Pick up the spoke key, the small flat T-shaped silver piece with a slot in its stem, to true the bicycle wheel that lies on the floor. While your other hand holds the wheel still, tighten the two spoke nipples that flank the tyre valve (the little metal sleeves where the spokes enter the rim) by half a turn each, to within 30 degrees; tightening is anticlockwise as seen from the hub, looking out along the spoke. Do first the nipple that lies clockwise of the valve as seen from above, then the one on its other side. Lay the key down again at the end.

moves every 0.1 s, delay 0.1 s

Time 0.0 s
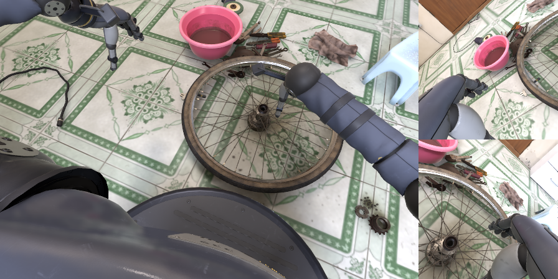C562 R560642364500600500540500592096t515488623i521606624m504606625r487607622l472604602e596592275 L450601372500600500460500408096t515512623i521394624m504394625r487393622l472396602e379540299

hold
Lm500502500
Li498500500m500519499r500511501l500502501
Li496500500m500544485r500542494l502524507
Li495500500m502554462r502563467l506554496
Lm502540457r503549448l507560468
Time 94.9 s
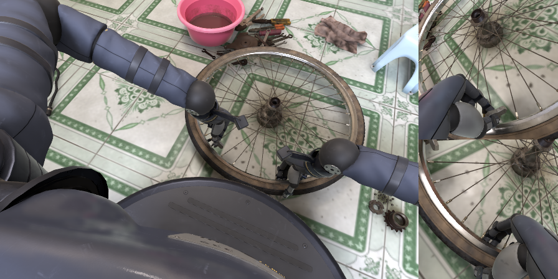C561 R556659299482587454501547588035t515519625i524570626m506569625r490543556l478542551e625579252 L509651333491594467445468423000t518462625i516444626m507455563r490457556l478458551e430559340

Rt502532491i498483495m499486494 L497499505490501490500
Rt503535489i498481494m499484493 L499499503
Rt503539486i498479493m499482492
Rt503538487
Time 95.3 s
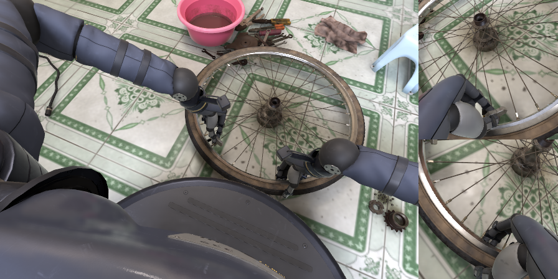C561 R556659299482587454501547588035t516519625i524570626m506569625r490543556l478542551e625579252 L509651334503589454439465428000t517462625i516445626m507455563r490457556l478458551e423558338

hold
L500500499501503499500
L500500498503507498500
L499500498504509497500
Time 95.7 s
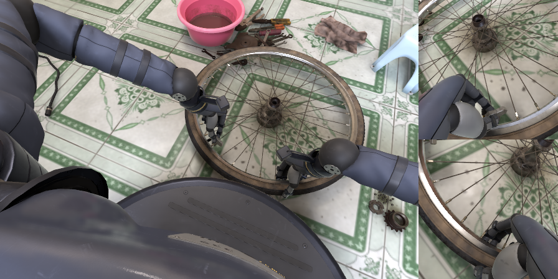C561 R556659299482587453501548588035t516519625i525570626m506569625r490543556l478542551e625579252 L509651334502590456435468431000t517462625i516445626m507455563r490457556l478458551e422558338

L499500498504509496500
L499501499503507497500
L499502500
L499503501
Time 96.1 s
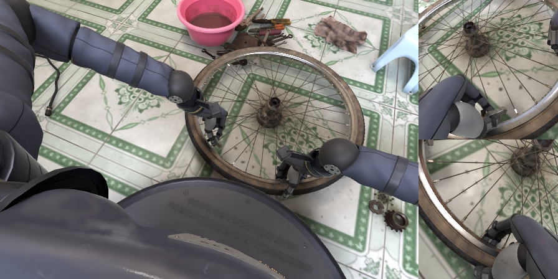C561 R556659299482587453501548588035t516519625i525570626m506569625r490543556l478542551e625579252 L508651334501592460428473436000t517462625i516445626m507455563r490457556l478458551e421558337

L499504502499500499500t499488496
L498504503495501496500
L496503504490501493500e495499498
L496503505487501490500e490509494
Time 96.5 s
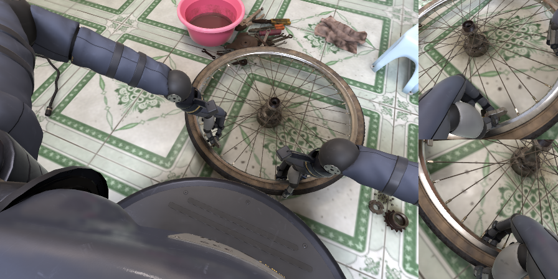C561 R556659299482587453501547588035t516519625i525570626m506569625r490543556l478542551e625579252 L508653334504589455426473439000t516462624i516445626m507455563r490457556l478458551e421558337

L496504505487501489500e486522489
L496504505487501488500
L496504504487502488500
L497505504487502488500
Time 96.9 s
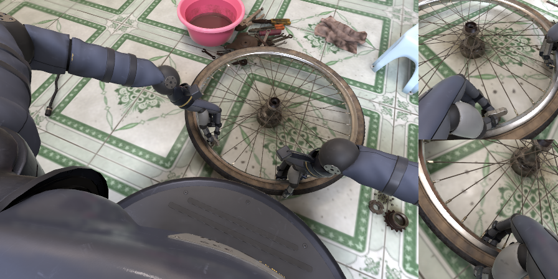C561 R556659299482587453501547588035t516519625i525570626m506569625r490543556l478542551e625579252 L506653336517577438421474445000t516462624i516445626m507455563r490457556l478458551e415566333

L497505503488501489500
L498504502491500491500
L499503501
L499503500
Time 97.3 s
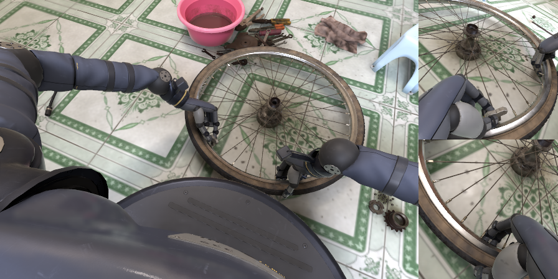C561 R556659299482587453501548588035t516519625i525570626m506569625r490543556l478542551e625579252 L506655337527563427416478450000t515462624i516445626m507455563r490457556l478458551e414577328

L500503500
hold
L501500500
L501499499499501501500
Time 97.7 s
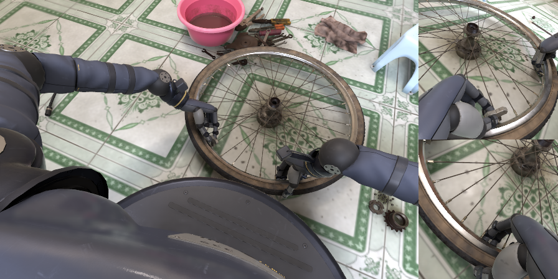C561 R556659299482587453501547588035t516519625i525570626m506569625r490543556l478542551e625579252 L506655337527563427416478450000t515463624i516445626m507455563r490457556l478458551e414578328

L501499499
L501499499
L502499498501500501500
hold
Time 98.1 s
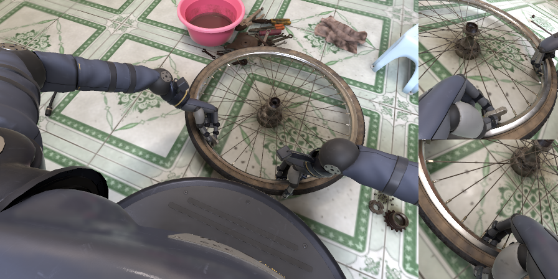C561 R556659299482587453501548588035t516519625i525570626m506569625r490543556l478542551e625579252 L506655337525563427416476451000t515463624i516445626m507455563r490457556l478458551e415578328

hold
hold
L501499499499499504500t501485494i503517493m500501501
L501500500497498509500t502475489i505526487l500501501
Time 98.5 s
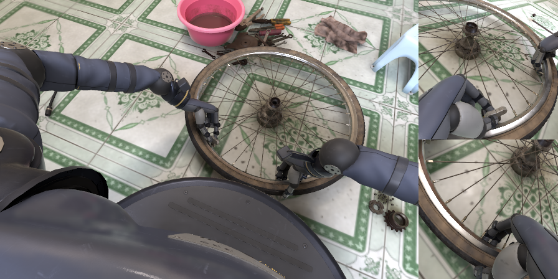C561 R556659299482587453501548588035t516519625i525569626m506569625r490543556l478542551e625578252 L506655337525564427417475450000t515463624i516445626m507455563r490457556l478458551e415577329

L501500500496499510500t503468484i507533481
L501500500497499509500t503467484i507533481
L502498498499497509500l500500499e508486509
L503497497501496509500t504468484m500499499
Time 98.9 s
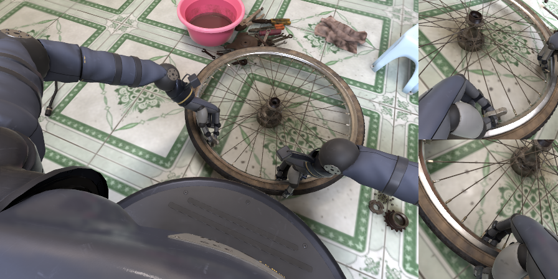C561 R556659299482587453501548588035t516519625i525569626m506569625r490543556l478542551e625578252 L506655336517564425424460449000t514462624i516446625m507455563r490457556l478459552e419572333

L504497496506497509500
L504497494511498510500
L505496494512499510500
L505497494512499510500
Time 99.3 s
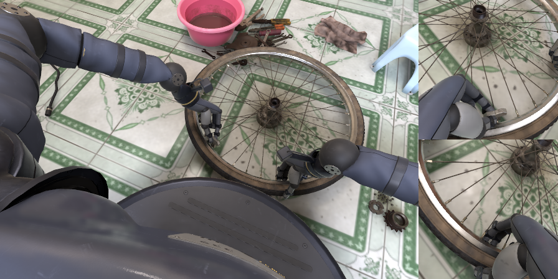C562 R557660299482587453502548588035t515519625i525569626m506568625r490543556l478542551e625579252 L507655335511573433432457441000t513462624i516446625m507454563r490457556l478459551e421565336

L505497494513499510500e515481509
L505497494513500510500e511494505
L505498494513500510500t508468484e509502503
L506498494513499510500e511505503
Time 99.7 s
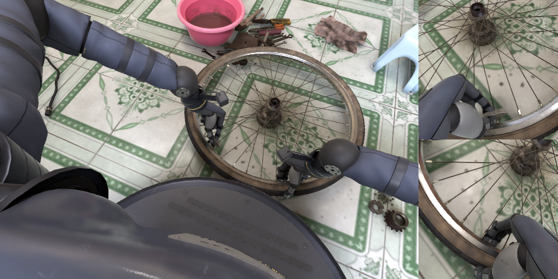C561 R557660298482587453502548588035t515519625i525569626m506568625r490543556l478542551e625578252 L508654334499585448439458432000t512461624i516446625m507454563r490457556l478459551e426557340

L506498494513499510500e516502505
L506499494512499509500
L505499496507500505500
hold
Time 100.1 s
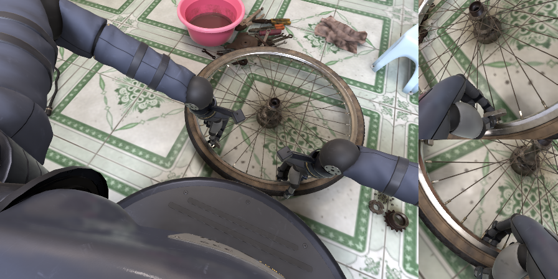C561 R557659298482587453502548588035t515519625i525569626m506568625r490543556l478542551e625578252 L509654333487592464447463424000t512462624i516446625m507454563r490457556l478459551e432558341

hold
L503500498500500500500
hold
Lt509468484i507532482
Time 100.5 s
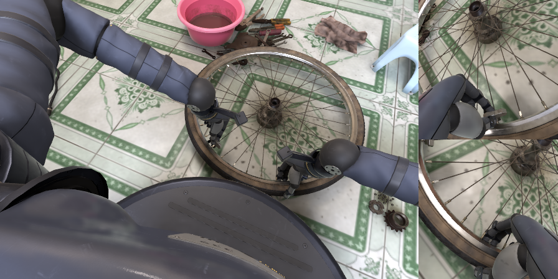C561 R557659298482587453502548588035t515519625i525569626m506568625r490543556l478542551e625578252 L509654333487593465447463423000t513462624i516446625m507454563r490457556l478459551e433558342

hold
hold
Rt505538487i496479493m499483493
L502500498
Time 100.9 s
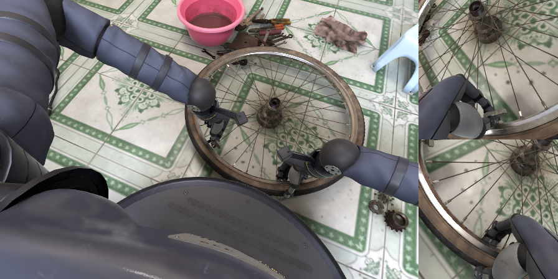C561 R557659298482587453502548588035t515519625i524569626m506569625r490543556l478542551e625578252 L509654333487593465447463423000t513462624i516446625m507454563r490457556l478459551e433558342

L501500500496503497500t508474488i505526487l501499500
L499500502491505493500t508478491i504522490
L497501504488506490500t508481493i504519492
L497501504487506489500t507483494i503517493
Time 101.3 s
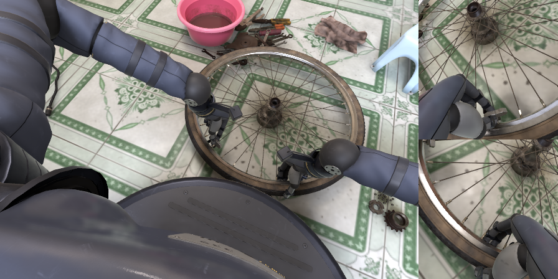C561 R556659298482587453501548588035t514519625i523569626m505569625r490543556l478542551e625578252 L508654334491590457441461429000t515462624i516445626m507454563r490457556l478458551e431557341

L497501504489505491500t506484495i503516494
L498500504491502493500t505485495i503515494
L499498503494501495500t503486495
L499496501497500497500i501514494
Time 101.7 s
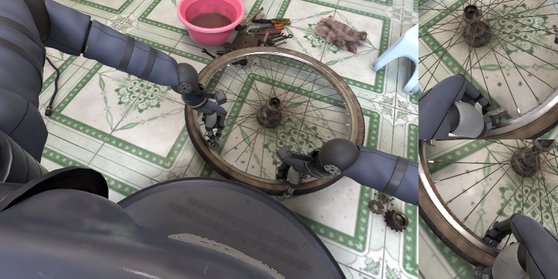C561 R556659299482587453501548588035t515519625i523569626m505569625r490543556l478542551e625579252 L508654335499583444433458439000t517463625i517445626m507454563r490457556l478458551e426557340

L499495501498500498500t503487496
L499494501497500497500i502513495
Rt504534490i499482495m500485494 Li502512496e497498499
Rt503528492i499484495m500488495 L500498500499500499500
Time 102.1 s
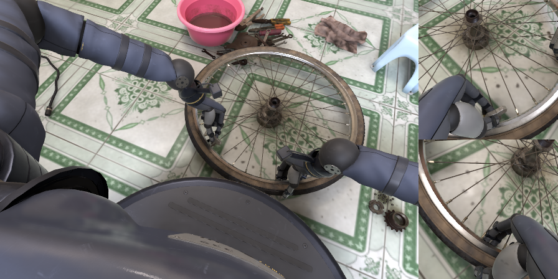C561 R556659299482587453501547588035t515519625i523570626m505569625r490543556l478542551e625578252 L507652335502581441431459441000t517463625i517445626m507454563r490457556l478458551e424558338

Lt502487495
Li502513495
L499499500
L496486506501500502500t501488496
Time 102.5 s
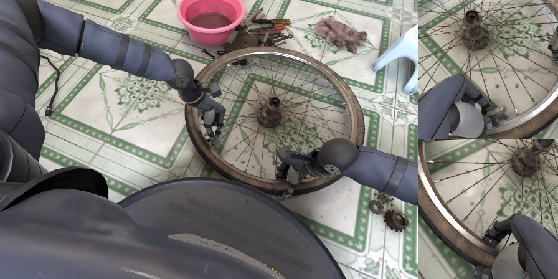C561 R556659299482587454501547588035t515519624i523570626m506569625r490543556l478542551e625579252 L507652335502581441431459441000t517463625i516445626m507455563r490457556l478458551e424558339

L491466514502500504500
L486459524503501507500
L480465531504501510500
R496499501501503500500e501500499 L477477537505501512500e500480500
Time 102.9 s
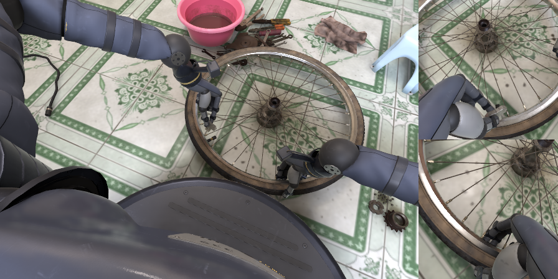C561 R556659299482587454501547588035t515519624i523570626m506569625r490543556l478542551e625579252 L502638343495583444434455440000t517463625i516445626m507455563r490457556l478458551e420551338

R490499502501506500500 L475488540506502513500e507484503
R481499503500509500500t503529492m500487495 L474498542506502514500e512490505
R475499505500511500500 L473506542506501515500
R472499507501513500500t504533490i498482495m500485494 L474510542507501516500
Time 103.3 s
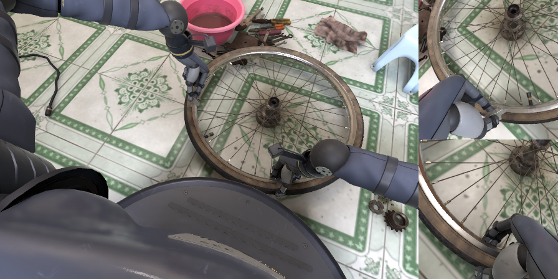C561 R550659300477587455510548587035t515519624i523570626m506569625r490543556l478542551e623580254 L490634361478585451442448437000t517463625i516445626m507455563r490457556l478458551e422544338

R472499509501514499500t504536488i498480494m499483493 L474511542508502516500t500488496
R472499510501514500500t505539487i498479494m499482493 L474510543508502515500e518510507
R473499511501514500500 L474511542507502515500
R474499513501514500500e478510517 L474512542507502515500
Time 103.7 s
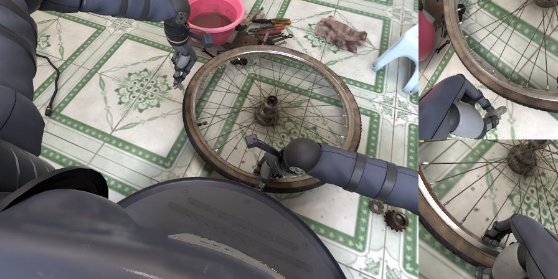C561 R537659303469587461527548584035t514519624i524569626m507569625r490543556l478542551e615587260 L478639381457582461454443432000t516463625i516445626m507455563r490457556l478458551e429546341

R474499514501514500500 L474512542508502515500
R474499515501514499500 L477520538507501514500e526525504
R475499516501514499500 L480530532506501512500
R475499517501514500500 L487526520504501508500
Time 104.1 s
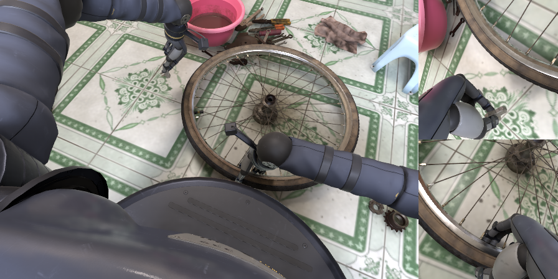C561 R525659309462587468543547577035t513519624i524569626m507569625r490543556l478542551e605592267 L466646398440574469465441427000t516463625i516445626m507455563r490457556l478458551e440553344

R476499517501514500500t508539487i497480493m498482492 L495511508
R477499518501513500500 L500502502
R477499519501513500500e473504514
R478499520501513499500
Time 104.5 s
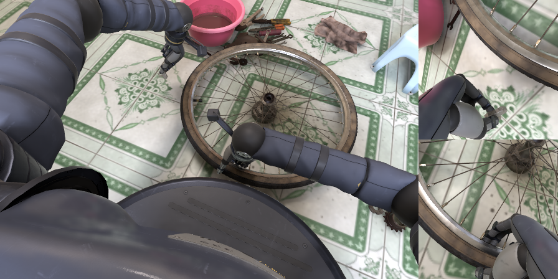C561 R514660316457587475556548568035t513519624i523569626m507569625r490543556l478542551e593596273 L464651402436571471467441426000t516463625i516445626m507455563r490457556l478458551e446560344

R479499520501513499500
R479500521501513500500
R480499522501513500500t509539486
R483499519500512500500
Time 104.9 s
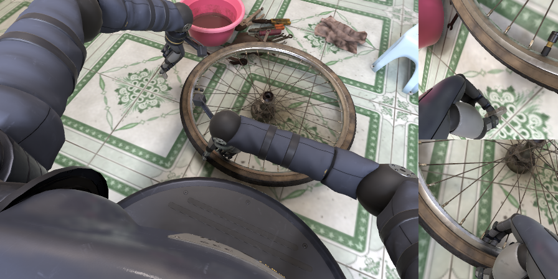C562 R504659326453587483567547557035t513519624i523569626m506569625r490543556l478542551e580598278 L464651402436572471467441426000t516463625i516445626m507455563r490457556l478458551e446560344

R488499514500509500500
R493499508501506499500
hold
Rt510538487
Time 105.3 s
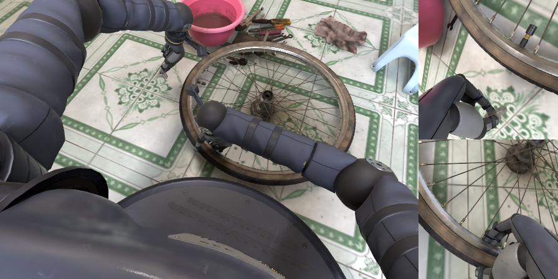C562 R499659332452587487572547550035t513520624i523569626m506569625r490543556l478542551e571598281 L464651402436572471467441426000t516463625i516445626m507455563r490457556l478458551e446560344

Lt499488496
Rt509534490i498481494m499483493 L500500500
Rt504516497i499491498m499492497 L499515501
Rt499500500i500501500m500501500 L499536503
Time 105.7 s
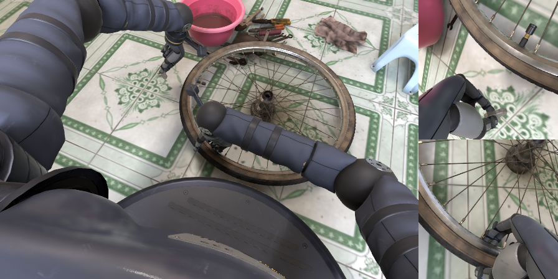C562 R499659331452587488572547551035t514519624i524569626m507569625r490543556l478542551e571598281 L464652402436572472467441426000t514463624i516445626m507455563r490457556l478458551e446560344

Rt500499500i500502500m500502500 L499539502500500501500t503488496
R501498500t500497500i500503500m500503500 L500526500
Rt501497500i500503500m500503500 L500514501
Rt501493499i500509499m499508499r500499502l500499501 L500510500501501500500
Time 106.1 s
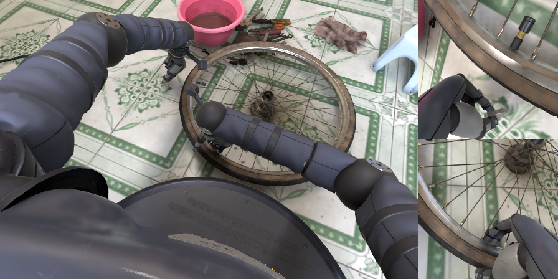C561 R499659331452587488573547550041t513516624i524573626m507573626r490543556l478542551e571598281 L464665403436571471468441426000t514463624i516445626m507455563r490457556l478458551e454572341

R500499500t501490500i500516499m499515499r500500504l501498505 L500506500
R501498500t501493500i500515499m499516499r500499503l501497505
R505491501t501497500i500511499m499512499r500498506l501498505
R510483503t501500500m499507499l500500503e512491504
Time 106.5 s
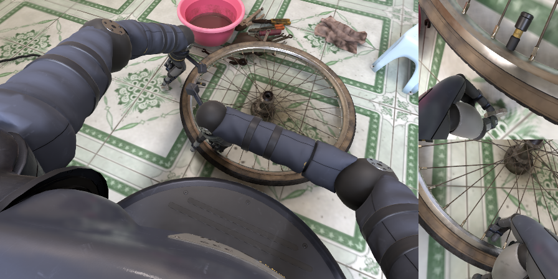C561 R500658331452587488573547550065t514508624i523588625m507588625r490542560l478539555e571598281 L463668403435571472467441426000t514463624i516445626m507455563r490457556l478458551e455574340

R514474504i501501499m499503500r500500503l500500503e517487505
R517467504i500496500m499500500r500500502e519485505 L500500500
R517463503i500494501m500497501r500500502
R514461503m501494501l501500501
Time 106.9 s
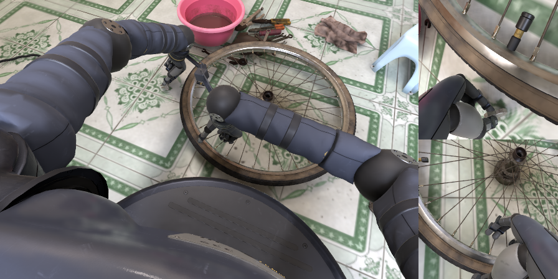C561 R506646333452587489573546550068t515508624i524589624m505592624r490541565l478539559e578592283 L463668403435571472467441426000t514463624i516445626m507455563r490457556l478458551e455574341

R511460503
R510459503m500496500
R508465502
R505474501m500499500e506486505
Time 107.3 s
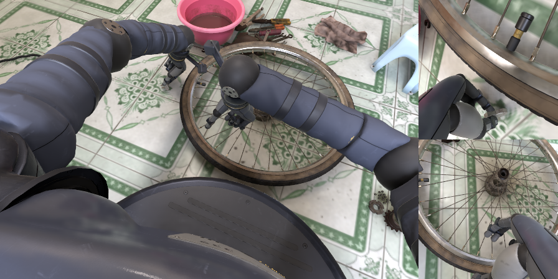C561 R511628334452587489573546550063t515508624i523585625m506586625r490541566l479539559e583586285 L464668403435571472467441426000t514463624i516445626m507455563r490457556l478458551e455574340

R503485501
hold
hold
Lt503489497i502511496
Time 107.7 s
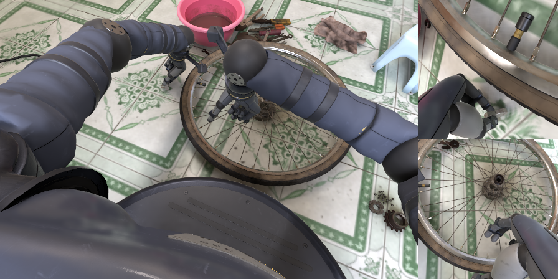C561 R513623335452587489573546550063t515508624i523585625m506585625r490541566l479539559e585582286 L464668403435571472467441426000t514463624i516445626m507455563r490457556l478458551e455574340

Lt501495499i501505499
L500499501t500501500i500499500
Lt500502500i500498500
Lt500503499i500498499
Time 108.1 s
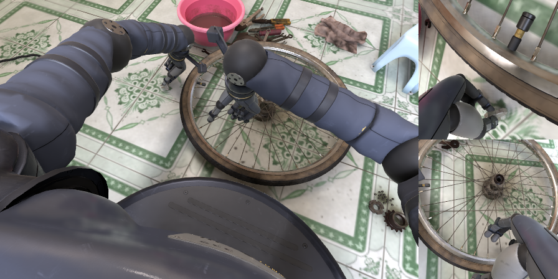C561 R512623335452587489573547550063t515508624i523585625m506585625r490541566l479539559e585582286 L463668403436571472467441426000t514464625i516444626m507455563r490457556l478458551e455574340

Lt500503500i499497500
Lt500505500i499493500m500500502r500501502l500501501
Li499494500m500502506r500502506l501502505
Lt501502500m500503506r500501504l500502504
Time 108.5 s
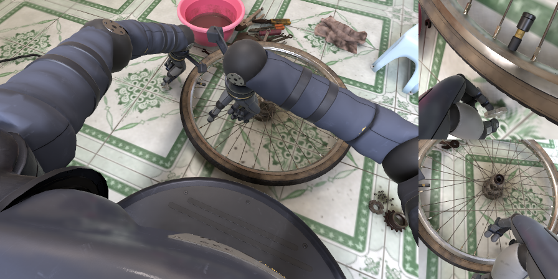C561 R512623335452587489573547550063t515508624i523585625m506585625r490541566l479539559e585582286 L464668403435571472467441426007t514469625i515439626m507455564r490458557l478459552e455574340

L500500500i500499500m499500505r500503504l501502504
Lm499499504r500502504l501502503
L501500501m500499504r500501504
Lm500500502r500499503l500500502
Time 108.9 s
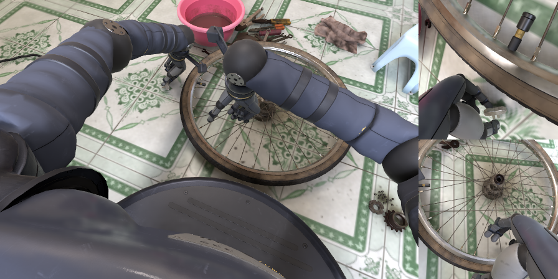C561 R512623335452587489573547550063t515508624i523585625m506585625r490541566l479539559e585582286 L464668403435571472467441426009t515470624i515436626m506456571r490461564l479462557e455574340

L501500503m500500502
L502500505
L503500506m500500502l500500501
L503499508
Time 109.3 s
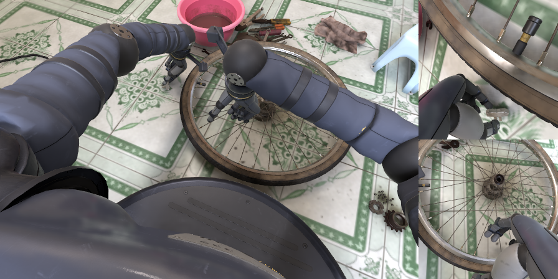C561 R512623335452587489573547550063t515508624i523585625m506585625r490541566l479539559e585582286 L464668405436571472467441426009t515470624i515436626m506456573r490460566l479461559e458576340

L504497509
L504496506e534516487
Le521509492
hold
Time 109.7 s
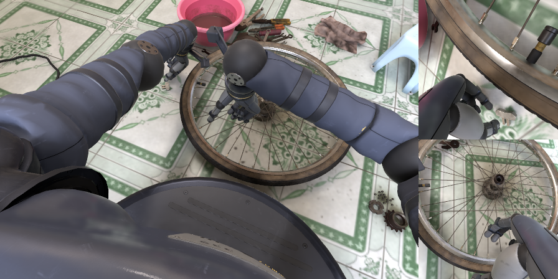C561 R512623335452587489573547550063t515508624i523585625m506585625r490541566l479539559e585582286 L466667407436571472467441426009t515470624i515436626m506456574r490460566l479461559e471583335

hold
hold
L500492502e479484511
L499485501e464472518
L497481498e466471516
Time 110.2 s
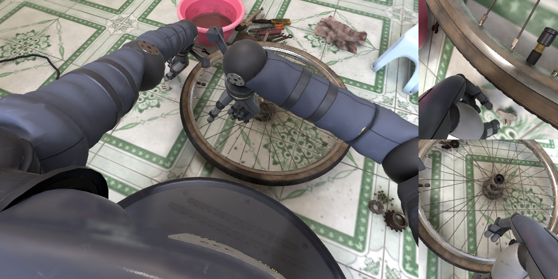C562 R512623335452587488573547550063t515508624i523585625m506585625r490541566l479539559e585582286 L466666408435571472467441426009t515470624i515436626m506456574r490460566l479461559e468580337

L497474498e470469513
L494463499e469464511
L492458499e471462508
L492459498e473467504
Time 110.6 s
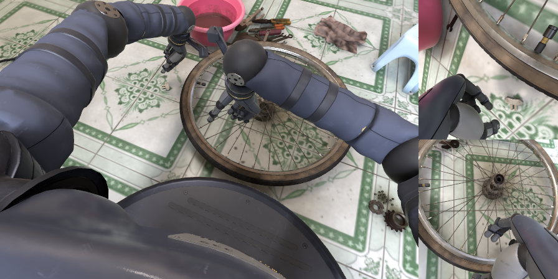C562 R512623335452587488573547550063t515508624i523585625m506585625r490541566l479539559e585582286 L464654407435571473467442426009t515470624i515436626m506456574r490460566l479461559e453565343

L493466498e480476502
L496475499
L498488499
L499496500
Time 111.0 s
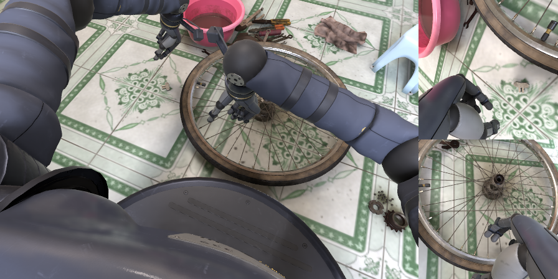C561 R512623335452587489573547550063t515508624i523585625m506585625r490541566l479539559e585582286 L462639407435571473467442426009t515470624i515436626m506456574r490460566l479461559e444554344

hold
hold
hold
hold
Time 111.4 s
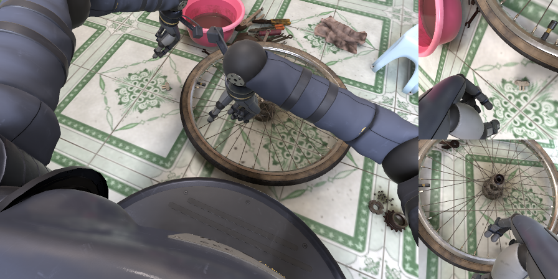C561 R512623335452587489573547550063t515508624i523585625m506585625r490541566l479539559e585582286 L461638407436571472467441426009t515470624i515436626m506456574r490460566l479461559e443553344

hold
hold
hold
hold
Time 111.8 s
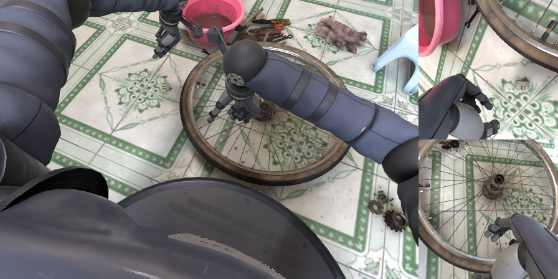C561 R512623335452587489573547550063t515508624i523585625m506585625r490541566l479539559e585582286 L461638407435571472467441426009t515470624i515436626m506456574r490460566l479461559e443554344

done
